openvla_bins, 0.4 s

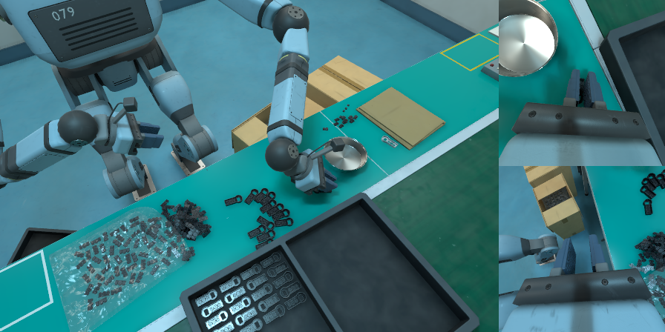R -241 -76 759, 75 4 66, 43 73 -53, 26. L 205 45 772, 75 40 52, -4 82 -57, 11. Camera 1452, -3 -57 -82

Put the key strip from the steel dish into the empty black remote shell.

128 128 128 128 128 128 70 130 131 132 128 128 128 27
